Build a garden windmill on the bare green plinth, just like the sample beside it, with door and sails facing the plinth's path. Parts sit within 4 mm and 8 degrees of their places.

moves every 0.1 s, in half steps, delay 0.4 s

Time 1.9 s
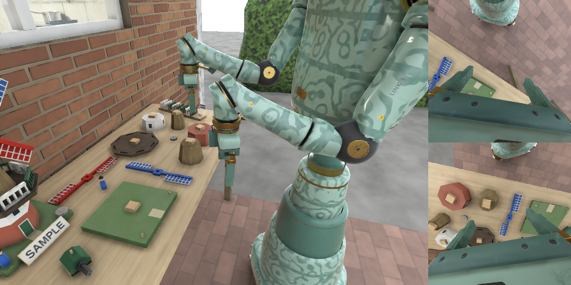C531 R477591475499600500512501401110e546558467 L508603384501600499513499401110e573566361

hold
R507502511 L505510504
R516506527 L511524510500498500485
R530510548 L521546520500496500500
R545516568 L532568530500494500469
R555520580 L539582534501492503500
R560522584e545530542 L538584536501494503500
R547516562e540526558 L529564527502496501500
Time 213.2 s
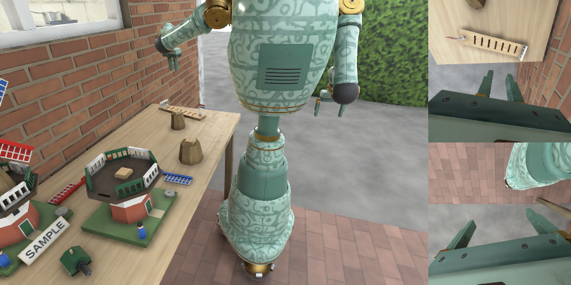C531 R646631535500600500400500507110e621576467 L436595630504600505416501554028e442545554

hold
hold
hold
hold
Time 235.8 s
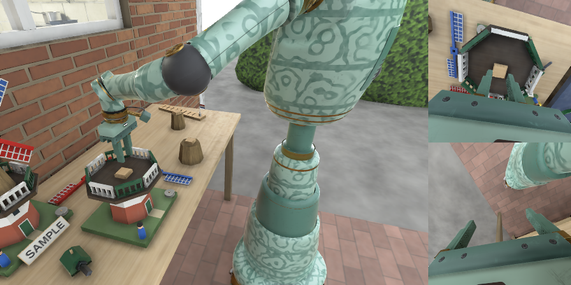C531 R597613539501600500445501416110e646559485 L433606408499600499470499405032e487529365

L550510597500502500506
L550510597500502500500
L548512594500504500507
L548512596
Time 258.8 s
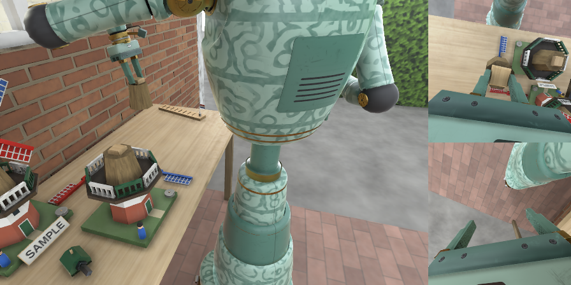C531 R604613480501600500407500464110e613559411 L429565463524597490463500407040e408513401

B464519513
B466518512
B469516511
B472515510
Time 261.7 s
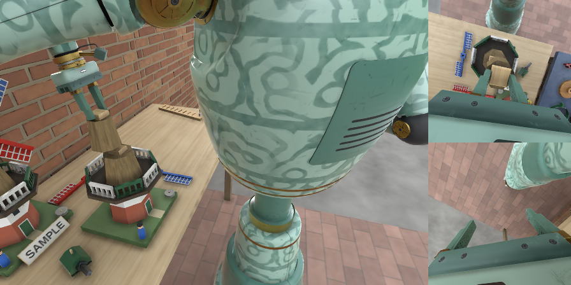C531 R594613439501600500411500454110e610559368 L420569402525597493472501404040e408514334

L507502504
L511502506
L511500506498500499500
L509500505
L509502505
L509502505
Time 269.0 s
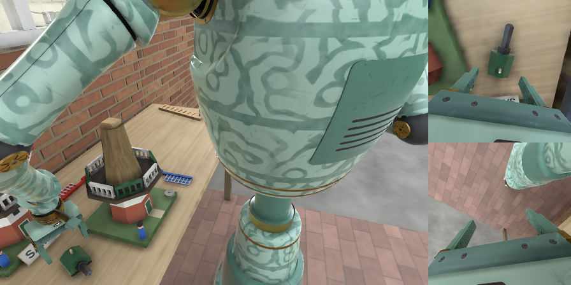C531 R594613439501600500411500454110e610559368 L398651357500600500437500422088e425539321

L500528500
L500516500
hold
hold
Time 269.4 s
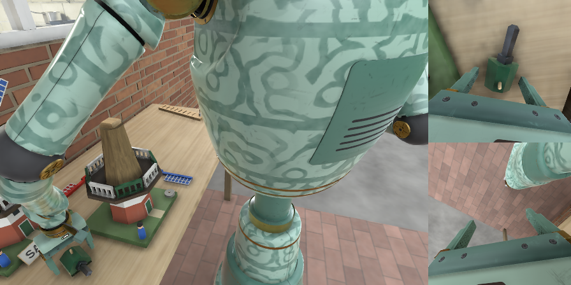C531 R594613439501600500411500454110e610559368 L399661356501600500438501422088e431548327

L500500500498498499460
L500500500498498499460
L502500501500500500460
L502500501502502501460
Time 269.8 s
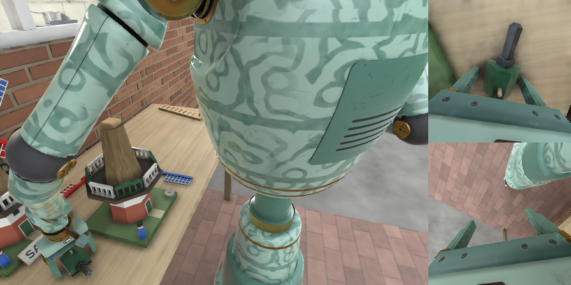C531 R594613439501600500411500454110e610559368 L399664356501600500438500422088e433551331

L500500500500500500490
L500500500500500500490
L500500500500500500490
hold
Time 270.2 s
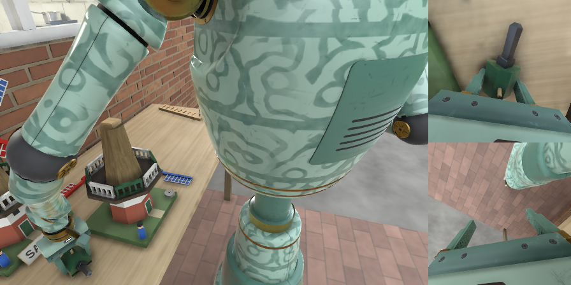C531 R594613439501600500411500454110e610559368 L399664356501600499438500421058e433551331

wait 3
L500482500
L497460501
L497432503500498500500
L495410509500496500500
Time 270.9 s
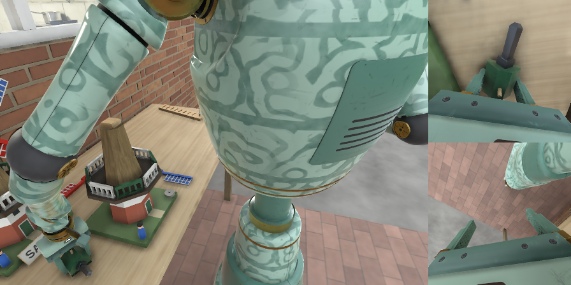C531 R594613439501600500411500454110e610559368 L399664356501600499438500421058e433551331

L491402520501494498500
L484402535501492498500
L479404544501492498500
L478406547501492498500
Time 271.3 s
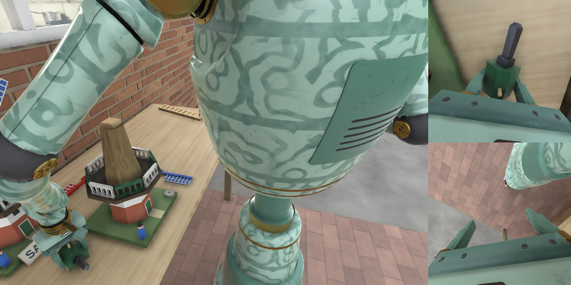C531 R594613439501600500411500454110e610559368 L399656357500600499439499421058e429545324

L475410551501492498500
L474410552500492500500
L474410552498492499500
L475410555501492498500
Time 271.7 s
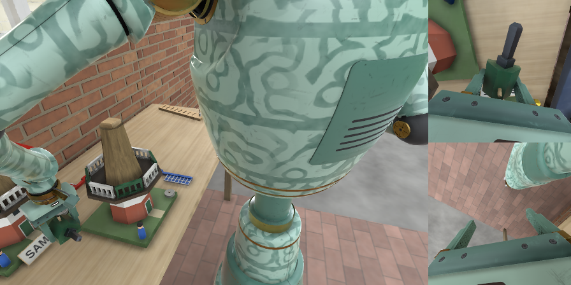C531 R594613439501600500411501454110e610559368 L396635363500600500443500418058e420529319

L479412556501492498500
L484410554500492500500
L491410552500492500500
L501410553500492500500
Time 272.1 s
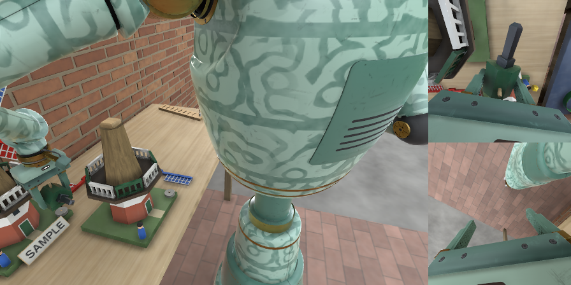C531 R594613439501600500411501454110e610559368 L390616375500600499448499414058e414520321

L513410551500492500500
L526410547501492498500
L541414541501492498500
L556420536498492499500
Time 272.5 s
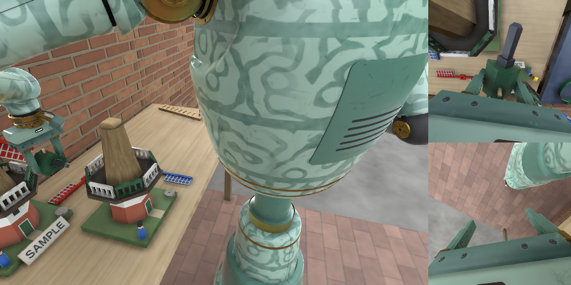C531 R594613439501600500411501454110e610559368 L387597386500600500454500411058e411515324

L570428530498492499500
L580438525501492498500
L590448522501492498500
L593464519499492497500
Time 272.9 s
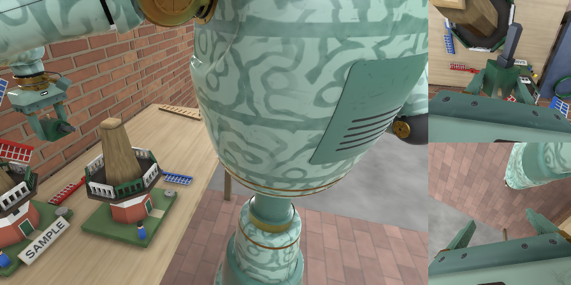C531 R594613439501600500411501454110e610559368 L392577397500600500460500408058e409512327

L585496518499492497500
L566528516499492497500
L541542510501494498500e508536515
L518540504
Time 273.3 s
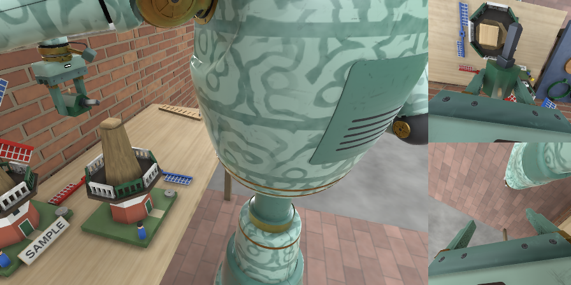C531 R594613439501600500411501454110e610559368 L408563403500600500466500406058e408510330

L506526500
hold
L500500500500498500500
hold
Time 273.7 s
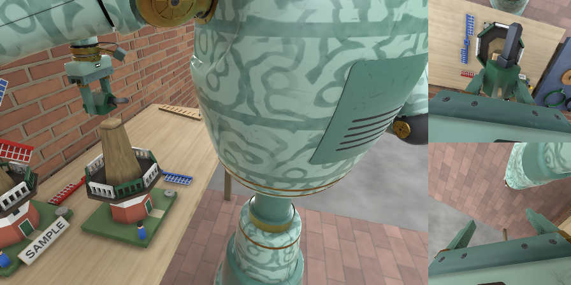C531 R594613439501600500411500454110e610559368 L422567406500600500471500404058e408516335

L501498498
hold
hold
hold
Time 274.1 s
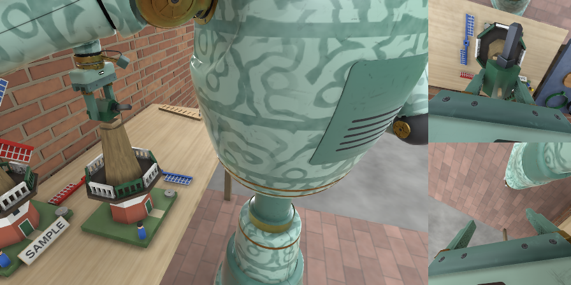C531 R594613439501600500411500454110e610559368 L423570406500600500472500404058e409518335

L502500501
L506502500
L509504499
L509504499
L508504501498500499500
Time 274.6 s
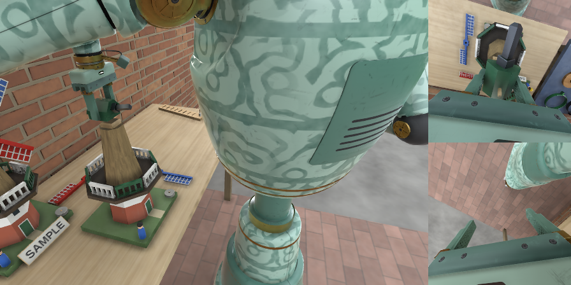C531 R594613439501600500411500454110e610559368 L423570406501600500472500404058e409517335

L506506500
L504508499
L504508499
L503508499
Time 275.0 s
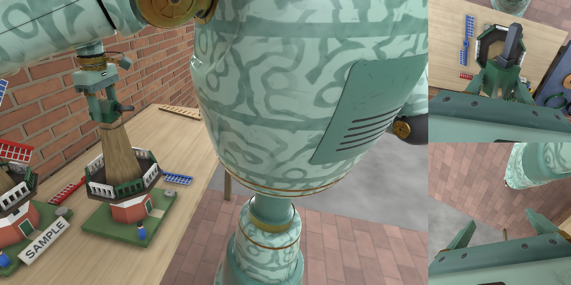C531 R594613439501600500411500454110e610559368 L425571406501600500472500404058e409518335

L500508500
L500510500
L500510500
L500508500
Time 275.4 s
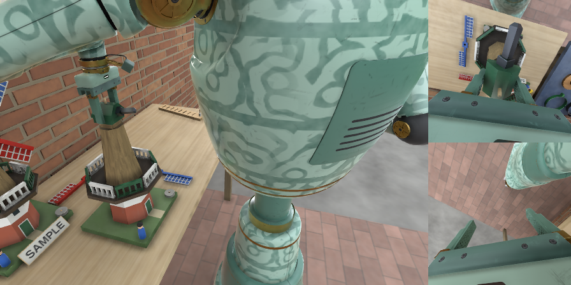C531 R594613439501600500411500454110e610559368 L426573406501600499472499404058e409519336

L501508498
L501510498
L500510500
L500508500
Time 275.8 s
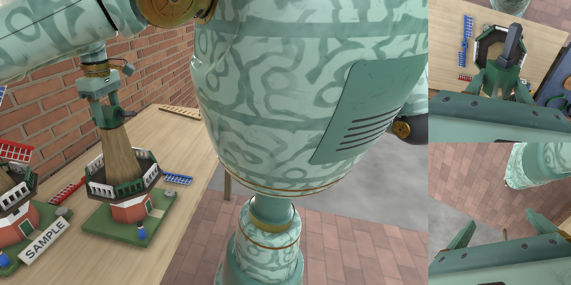C531 R594613439501600500411500454110e610559368 L426575406501600499472499404058e410520336

L500510500
L500512500
L500500500
hold
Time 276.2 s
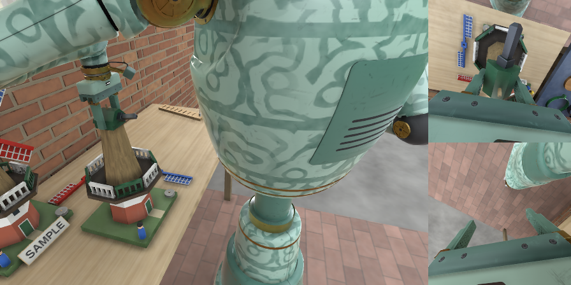C531 R594613439501600500411500454110e610559368 L426577406500600499472500404058e410521336

hold
hold
hold
hold
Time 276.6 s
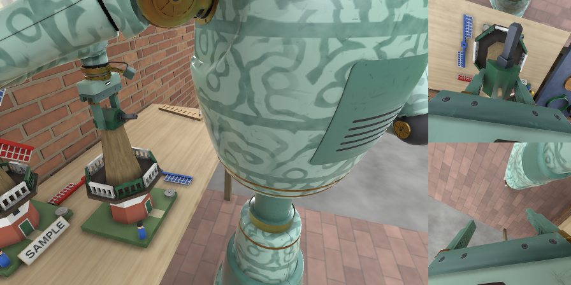C531 R594613439501600500411500454110e610559368 L426577406501600499472500404058e410521336

L500500500500500500519
hold
hold
hold
hold
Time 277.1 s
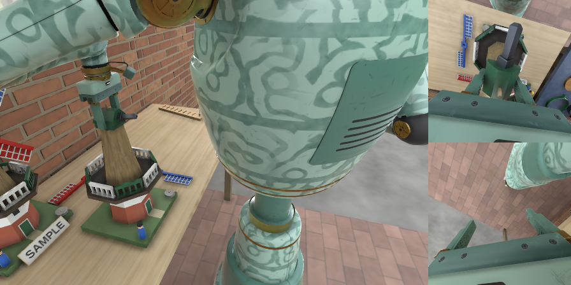C531 R594613439501600500411500454110e610559368 L426577406501600499472500404058e410521336

hold
L500484500
L501468498
L501456498
L500446500500500500483
L500430500
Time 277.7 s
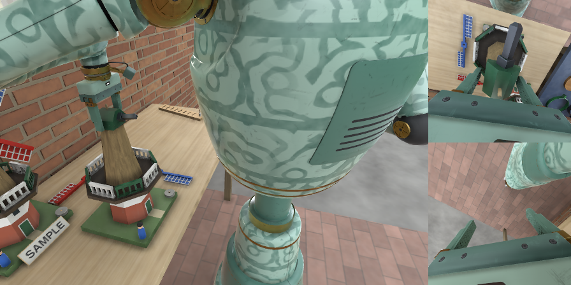C531 R594613439501600500411500454110e610559368 L426577406501600499472500404077e410521336

L501420498498500499477
L501430498
L500450500
L500476500
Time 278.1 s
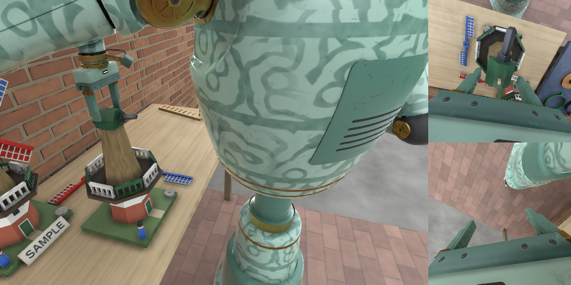C531 R594613439501600500411500454110e610559368 L426568406500600500472500404065e408516336

L500492500
hold
hold
hold
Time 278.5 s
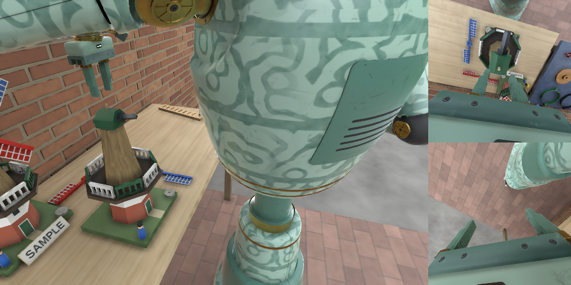C531 R594613439501600500411500454110e610559368 L426553405500600499472499404042e406510337

B501499499
B504499498
B506498497
B508496495
B511495493
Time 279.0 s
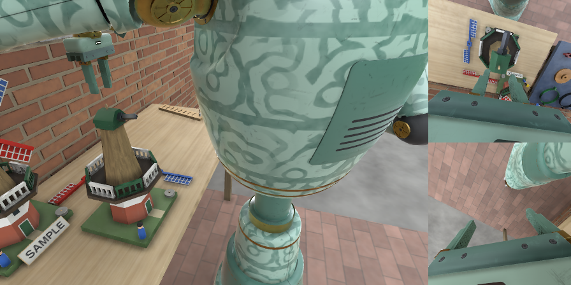C531 R594613439501600500411500454110e610559368 L426552406501600499472499404042e406509338

B514495492
B516494491
B518493490
B521491488
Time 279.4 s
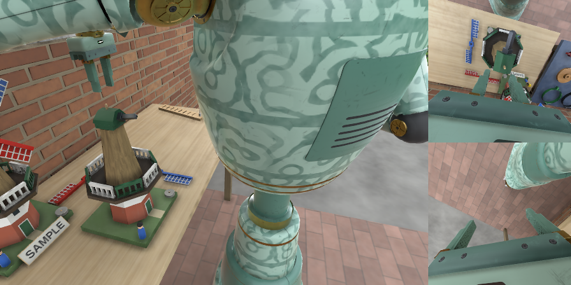C531 R595613441501600500411501455110e610559370 L426553410501600499471499404042e406509342

B523490487
B525490485
B527490484
B528489484
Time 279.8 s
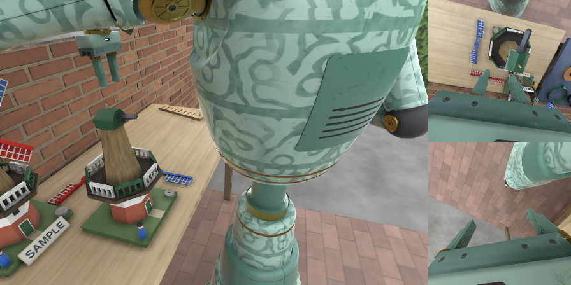C531 R596613447501600500409501458110e609559375 L426553421501600499468499405042e404509352

B530487483
B532486481
B533486480
B534486480
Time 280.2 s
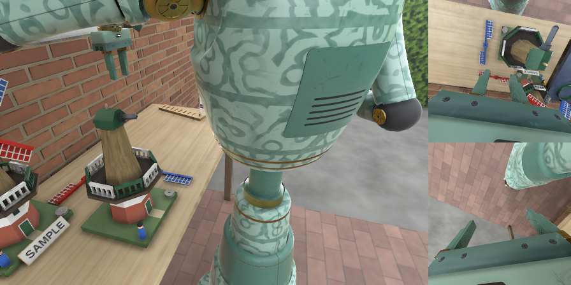C531 R598613457501600500408500462110e608559384 L427552438501600499464499407042e402509370

B536486479
B537485479
B538484479
B538484478
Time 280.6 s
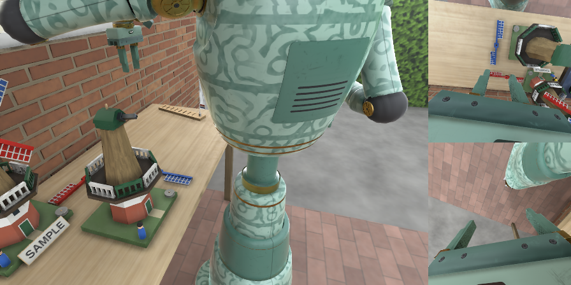C531 R602613469501600500405500467110e608559395 L431552460500600499458499409042e402509392

B539484477
B539484477
B539483477
B539484477
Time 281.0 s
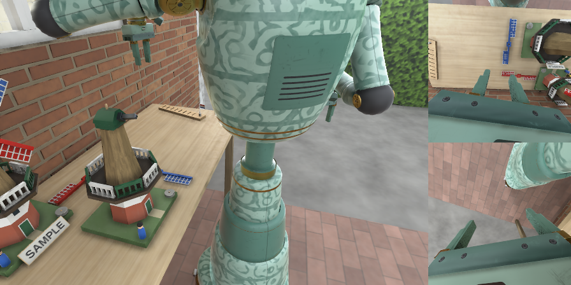C531 R607613482501600500404501474110e608559408 L435552484500600499453499412042e402509418

B539484477
B539484477
B538484478
B538484478
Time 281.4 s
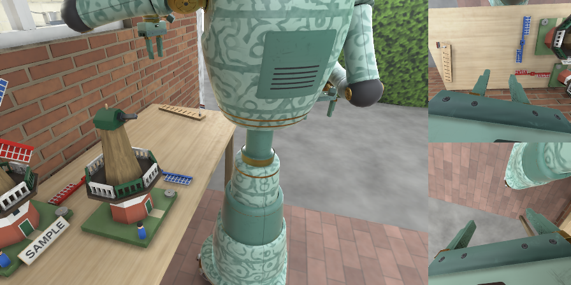C531 R613613495501600500402501480110e609559421 L442553510500600499447499415042e404509446

B536485479
B536485479
B535485480
B533486481
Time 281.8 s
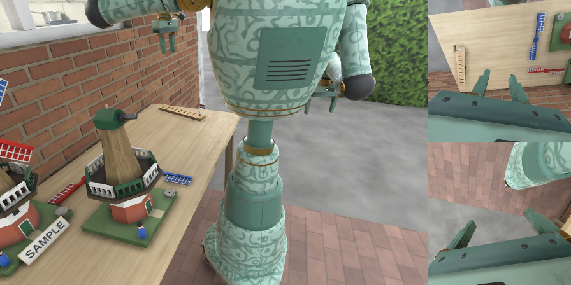C531 R620613508501600500401501487110e611559434 L450553534500600499441499419042e408509474

B532487481
B531488482
B529488483
B526489485
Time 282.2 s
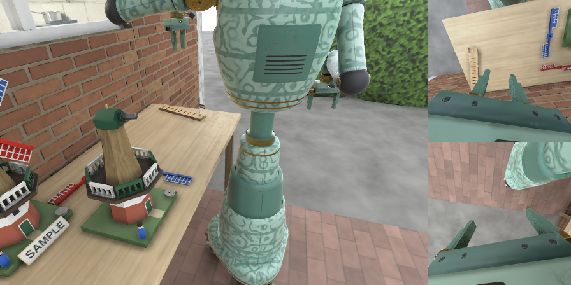C531 R628613520501600500400500493110e614559447 L460553556500600499436499423042e414509499

B525490486
B523491487
B521491488
B519492489
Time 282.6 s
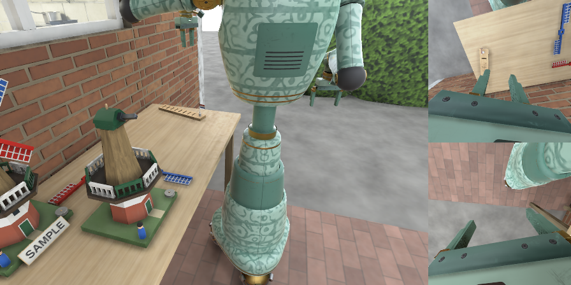C531 R634613529501600499400501499110e616559457 L469553575500600499432499427042e420509520

B516493490
B514495492
B512496493
B509496495
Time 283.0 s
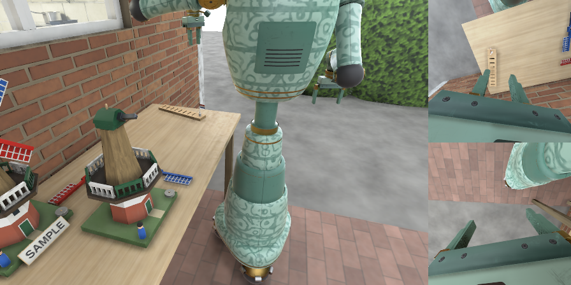C531 R639613535500600499400501503110e619559465 L476553587500600499429499429042e425509536

B506497496
B504499498
hold
hold
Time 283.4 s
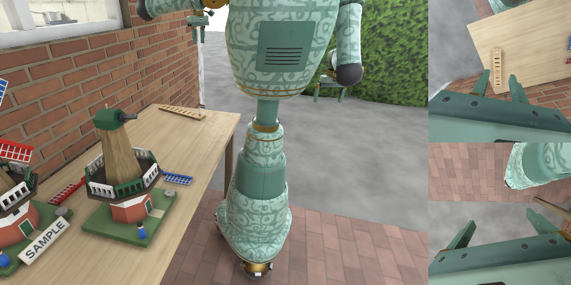C531 R643613539500600499400500505110e621559469 L480553595500600499427499431042e429509545

hold
hold
L502502501
L497518501501494498500
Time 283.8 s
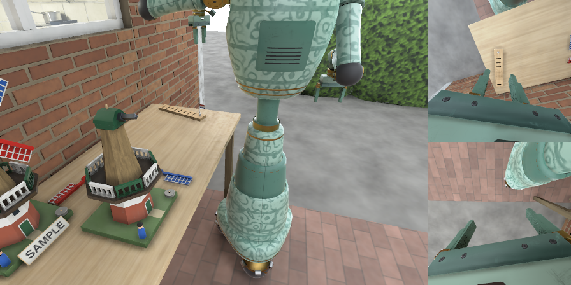C531 R643613540500600499400500506110e621559471 L481553597500600499427499432042e430509548

L493538502501486496500
L489564502501478492500
L486586504502470488500
L486596504502466488500
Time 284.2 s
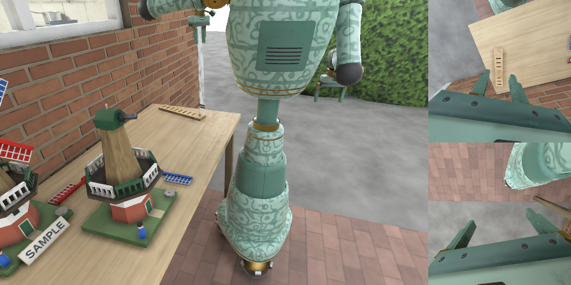C531 R643613540500600500400500505110e621559471 L481553597500600499427499431042e430510548

L486598504500466487500
L485602506500466487500
L484602505500466487500
L484600505500466487500
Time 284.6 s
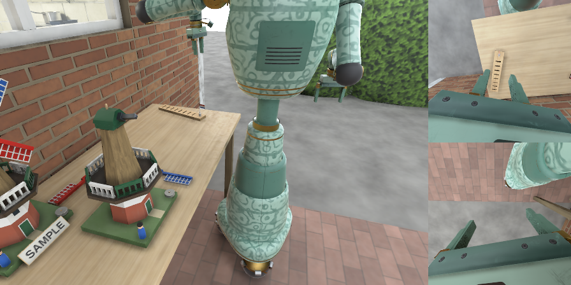C531 R643613540500600500400500505110e621559471 L479569597507600500442504419042e429512543

L484600505498464487500
L485600506496466486500e519552487
L485600506496466486500
L486600504496466486500
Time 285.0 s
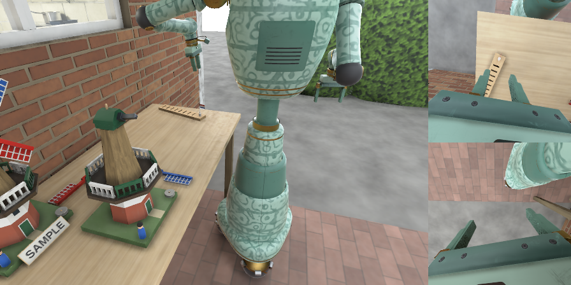C531 R643613540500600500400500505110e621559471 L475591598516599502464507407042e429518539

L485600506496466488500
L485600506494466487500
L486592504494468487500
L489574502495476490500
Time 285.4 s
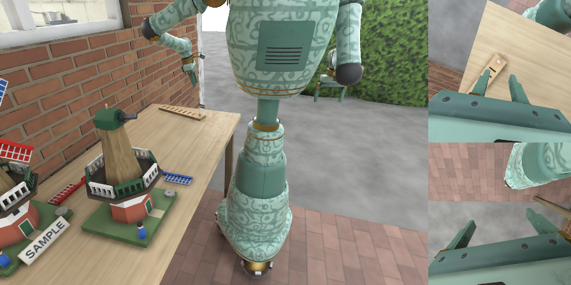C531 R643613540500600500400500505110e621559471 L472613599525597504490506401042e433528537

L493550502498484493500
L497524503499490497500
L500508500500496500500
L500500500
